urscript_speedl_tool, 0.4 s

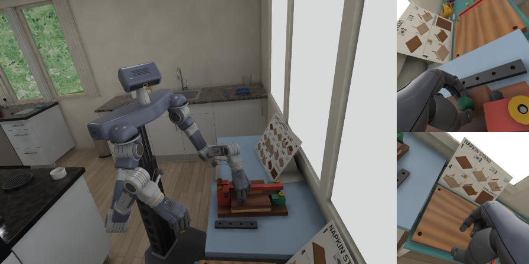R -152 644 571, 0 100 0, 95 0 -32, 18, tips 15 24 125, 16 69 125, 7 44 74, -10 40 66, -22 39 59. L 101 793 848, 0 100 1, -21 -1 98, 22, tips 16 -33 124, 24 -70 125, 6 -70 125, -10 -41 65, -21 -39 58. Base. Camera 887, -6 43 90, 99 13 0

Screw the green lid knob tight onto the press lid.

speedl(in_tool([0.000, -0.001, 0.000, 0.00, 0.00, 0.00]), a=5) # right
rq_move(208) # right
set_thumb([0.000, 0.000, 0.000]) # right
set_index([0.000, 0.000, 0.000]) # right
set_middle([0.000, 0.000, 0.000]) # right
set_ring([0.000, 0.000, 0.000]) # right
set_little([0.000, 0.000, 0.000]) # right
speedl(in_tool([-0.003, -0.001, 0.001, -0.01, -0.02, 2.08]), a=5) # left
rq_move(249) # left
set_thumb([-0.002, -0.004, -0.002]) # left
set_index([0.002, -0.003, 0.000]) # left
set_middle([0.000, 0.000, 0.000]) # left
set_ring([0.001, 0.000, -0.006]) # left
set_little([0.002, -0.003, -0.006]) # left
set_base([0.000, 0.000, 0.000])
